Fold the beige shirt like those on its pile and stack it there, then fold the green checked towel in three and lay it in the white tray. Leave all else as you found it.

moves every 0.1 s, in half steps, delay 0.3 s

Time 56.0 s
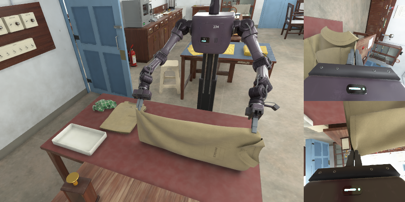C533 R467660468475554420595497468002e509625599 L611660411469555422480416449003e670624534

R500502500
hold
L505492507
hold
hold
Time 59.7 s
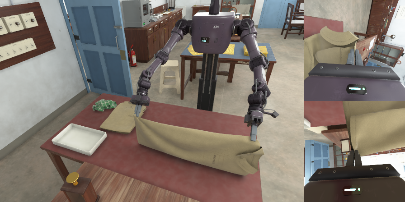C533 R465667463475554419595496469002e512621590 L609666405468554422480416450003e661620530

R507528514 L506530517
R510528522 L509530524
R511528524 L509528524
R512528527 L510526526
R514526531502500499500 L511526530502498499500
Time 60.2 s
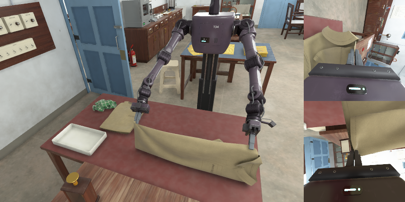C533 R464677461474548417595497468002e516620585 L608677403467549419482413455003e655620530

R512524534 L514524533
R512522534502500499500 L514522533502500499500
R512524534504500499500 L512524534
R514524531 L512524532502500499500
R513524529502500499500 L513526529504500499500
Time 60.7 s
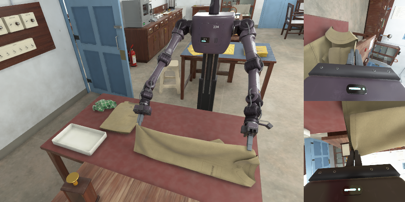C533 R467685468474550417595497468002e516627593 L611685410468550419482413454003e660626535

R513524529502500499500 L511524530
R513524529502500499500 L512526532502500499500
R512526532502500499500 L514526531502500499500
R512526534502500499500 L514524531502500499500
R514526533504500499500 L512526534504500499500
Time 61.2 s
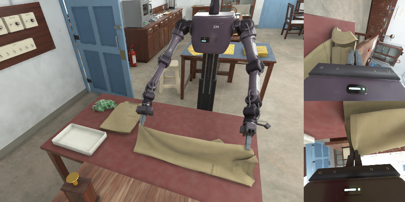C533 R470693475474552419595497468002e516633600 L614693417468552421481415452003e665632540

R514526533 L512526534504500499500
R512526534502500499500 L514526533504500499500
R513526536504500499500e498508518 L514526533
R514526533e497506516 L515526535502500499500
R514528533502500499500 L513526536504500499500
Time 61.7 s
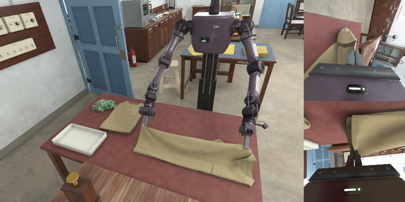C533 R473701484475554420595497468002e517637607 L617701426469555422480416449003e670635545

R514528533504500499500 L512526534504500499500
R512526534504500499500 L514528531504500499500
R514526533504500499500 L514528533504500499500
R514528533504500499500 L514526533504500499500
R514528533503500497500 L512528534504500499500
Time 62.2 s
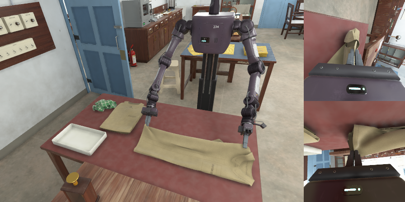C533 R477709492476557422595496468002e517640614 L621709435470558424479418446003e674639551

R514528533503500497500 L512528534504500499500
R512526532504500499500 L512526532503500497500e499510515
R508514521 L508514521
L503504508502500499500
hold
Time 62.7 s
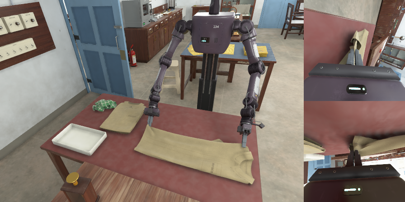C533 R480717501477561424594495468002e519642620 L624717443471561426478421444003e677641556

R500498500
hold
hold
hold
hold
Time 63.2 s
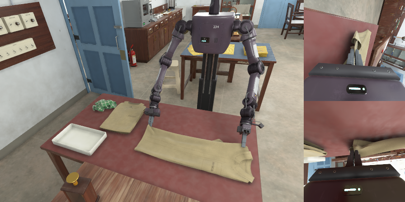C533 R481719502477561424595496468002e519642620 L625719444471562427477421443003e677641556

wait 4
R504500511502500499500 L504500511
R508504521 L508504521502500499500
R509506524502500499500 L511504524
R509506524504500499500 L511504524502500499500
R510504522 L511506524504500499500
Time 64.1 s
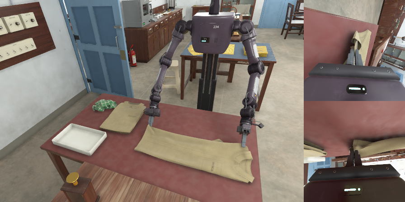C533 R482719504477562425595496468002e519643622 L625720447471562427477422442003e678642558

R510508522504500499500 L508506523504500499500
R508512521506500498500 L508512521506500498500
R508516521508500497500 L507516519508500497500
R510518520508500497500 L509518518509500497500
R507516519508500497500 L509518518508500497500
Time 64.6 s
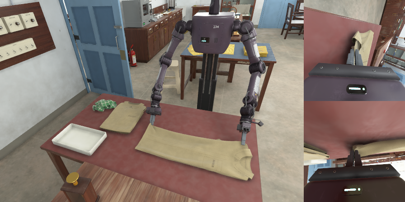C533 R484721510478565427594496467002e519643627 L628722452472565429476424440003e682642561

R504510511 L505510513
R502502506502500499500 L503502508502500499500
hold
hold
hold
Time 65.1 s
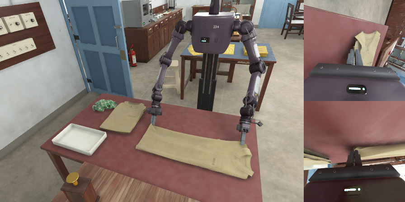C533 R485726513479569431594495467002e519643628 L629726456473569433475428436003e682642561

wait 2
R503502508504500499500 L503498508504500499500
R504506511508500497500 L504500511508500497500
R505506513508500497500 L507502512509500497500
R505504513508500497500 L507502512507500495500
R503502509 L503500509503500497500
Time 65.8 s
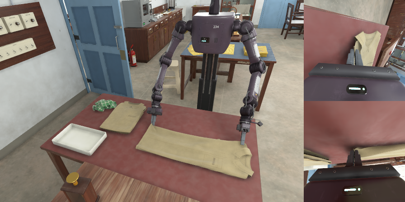C533 R486726514480571432594495467002e519643628 L629726456474571434474429434003e683642561

L500500506502500499500
L501498502
hold
hold
hold
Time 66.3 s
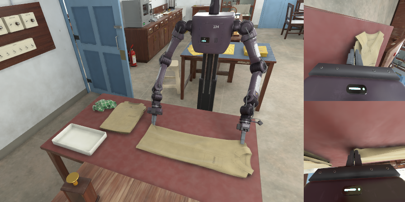C533 R486728516481574435594495467002e519643628 L630727458475574438472433431003e684642561

R497498503500500500514 L501496502500500500514
R493498505500500500532 L501496502500500500521
R491498505
R493498505 L501496504
R497498503
hold
